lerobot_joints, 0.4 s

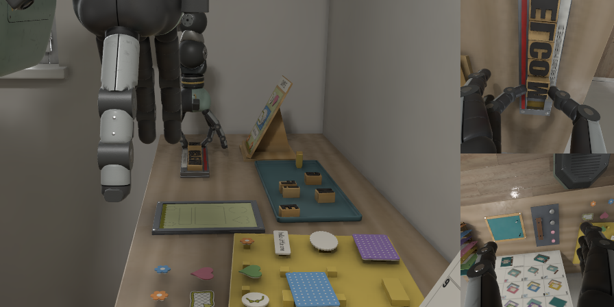R joints 5 125 -9 121 -69 28 32, 365 -481 292, 0 0 -100, 0 100 0, 126, tips 0 -75 145, 23 74 147, 0 74 147, -23 74 147. L joints 84 90 -107 108 -67 -7 110, 359 516 45, 2 0 -100, -100 -5 -2, 31, tips 0 26 145, 23 -78 145, 0 -23 146, -23 -79 145. Torso joints 780. Base. Camera 434 -887 398, 1 96 -26, 100 -1 1
{"right_j1.pos": 5.3, "right_j2.pos": 124.6, "right_j3.pos": -9.1, "right_j4.pos": 121.0, "right_j5.pos": -68.5, "right_j6.pos": 27.8, "right_j7.pos": 31.9, "right_grip.pos": 100, "right_thumb_x.pos": 0.0, "right_thumb_y.pos": -75.3, "right_thumb_z.pos": 145.1, "right_index_x.pos": 23.0, "right_index_y.pos": 73.6, "right_index_z.pos": 146.7, "right_middle_x.pos": 0.0, "right_middle_y.pos": 73.6, "right_middle_z.pos": 146.7, "right_ring_x.pos": -23.0, "right_ring_y.pos": 73.6, "right_ring_z.pos": 146.7, "left_j1.pos": 84.1, "left_j2.pos": 90.0, "left_j3.pos": -106.8, "left_j4.pos": 108.3, "left_j5.pos": -67.1, "left_j6.pos": -7.4, "left_j7.pos": 109.7, "left_grip.pos": 25, "left_thumb_x.pos": 0.0, "left_thumb_y.pos": 25.7, "left_thumb_z.pos": 144.6, "left_index_x.pos": 23.0, "left_index_y.pos": -77.6, "left_index_z.pos": 144.7, "left_middle_x.pos": 0.0, "left_middle_y.pos": -23.3, "left_middle_z.pos": 146.3, "left_ring_x.pos": -23.0, "left_ring_y.pos": -78.6, "left_ring_z.pos": 145.0, "t1.pos": 780.2, "forward.pos": 0.0, "left.pos": 0.0, "turn_left.pos": 0.0}

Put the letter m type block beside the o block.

{"right_j1.pos": 5.3, "right_j2.pos": 124.6, "right_j3.pos": -9.1, "right_j4.pos": 121.0, "right_j5.pos": -68.5, "right_j6.pos": 27.8, "right_j7.pos": 31.9, "right_grip.pos": 100, "right_thumb_x.pos": 0.0, "right_thumb_y.pos": -75.3, "right_thumb_z.pos": 145.1, "right_index_x.pos": 23.0, "right_index_y.pos": 73.6, "right_index_z.pos": 146.8, "right_middle_x.pos": 0.0, "right_middle_y.pos": 73.6, "right_middle_z.pos": 146.8, "right_ring_x.pos": -23.0, "right_ring_y.pos": 73.6, "right_ring_z.pos": 146.8, "left_j1.pos": 84.1, "left_j2.pos": 89.9, "left_j3.pos": -106.8, "left_j4.pos": 108.2, "left_j5.pos": -67.2, "left_j6.pos": -7.3, "left_j7.pos": 109.8, "left_grip.pos": 13, "left_thumb_x.pos": 0.0, "left_thumb_y.pos": 18.9, "left_thumb_z.pos": 143.0, "left_index_x.pos": 23.0, "left_index_y.pos": -77.7, "left_index_z.pos": 144.6, "left_middle_x.pos": 0.0, "left_middle_y.pos": -12.9, "left_middle_z.pos": 143.5, "left_ring_x.pos": -23.0, "left_ring_y.pos": -78.5, "left_ring_z.pos": 145.1, "t1.pos": 780.2, "forward.pos": 0.0, "left.pos": 0.1, "turn_left.pos": 0.0}
